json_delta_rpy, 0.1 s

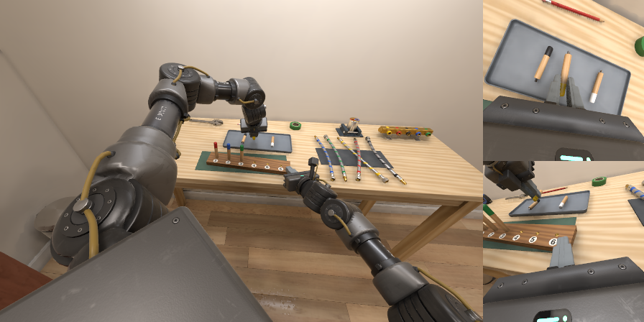R 593 354 33, 45 83 -33, 88 -47 0, 0. L 634 602 58, 40 38 -83, 76 -65 8, 13. Camera 104 64 535, 49 58 -65, 76 -64 0

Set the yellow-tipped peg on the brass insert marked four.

{"left": {"position": {"x": -1.6, "y": -1.5, "z": 3.6}, "rotation": {"roll": -1.9, "pitch": -2.0, "yaw": 3.1}, "grip": 0.07}}
